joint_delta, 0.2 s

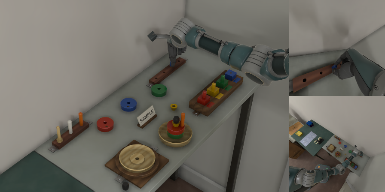R joints 24 47 9 48 9 -60 48, 469 -709 39, -1 -1 -100, 26 -96 1, 1, tips 15 35 124, 16 59 125, 6 44 71, -10 40 63, -22 39 56. Torso joints 771. Base. Camera 310 770 1077, 14 -76 -63, -98 -19 2

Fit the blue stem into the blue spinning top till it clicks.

R488511511540510465496499t500506498i501495498m500500498r500501498l500501499
